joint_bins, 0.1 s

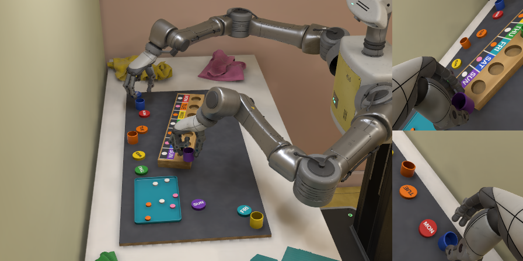R joints 79 54 -66 84 77 -60 24, 804 -212 87, -1 0 -100, 91 42 0, 44, tips 14 20 134, 26 81 136, 7 81 135, -11 43 71. L joints 65 62 -52 118 65 -73 44, 660 182 87, -1 0 -100, -90 43 1, 29, tips 15 -27 134, 26 -73 135, 7 -72 135, -11 -44 65. Torso joints 554. Base. Camera 748 1506 1015, -7 -84 -54, -100 8 0

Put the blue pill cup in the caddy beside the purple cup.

128 128 128 127 128 128 127 109 128 128 128 128 128 128 128 128 128 128 128 128 131 122 126 125 126 126 130 35 128 128 128 128 128 128 128 128 128 128 128 128 128 128 128 128
